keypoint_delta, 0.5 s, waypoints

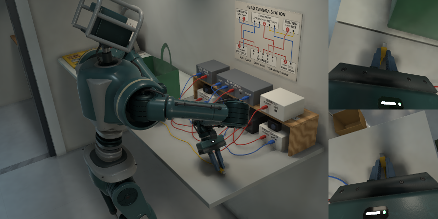R 148 908 1193, 28 82 -50, -87 0 -49, 15. L -147 905 1707, -29 82 50, 87 0 50, 15. Base. Camera 933, -4 46 88, 100 9 0

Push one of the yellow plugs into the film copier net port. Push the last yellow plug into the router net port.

R487425508514500521546500526 L531403430525501502546500527 B500500500
